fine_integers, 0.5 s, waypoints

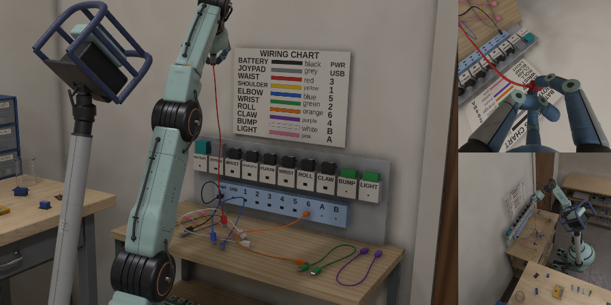R 472 133 555, 61 42 -67, 56 37 74, 20, tips 0 28 101, 13 2 142, -13 3 142. Base. Camera -941 -800 652, 83 51 -22, 53 -85 1
47224,13319,55476,12121,22678,10084,2044,0,2811,10071,1270,194,14155,-1341,280,14214,0,0,0

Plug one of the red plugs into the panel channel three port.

52322,18782,57223,11327,21137,12027,584,0,2813,10067,-484,58,13194,464,68,13270,18,-1,-2
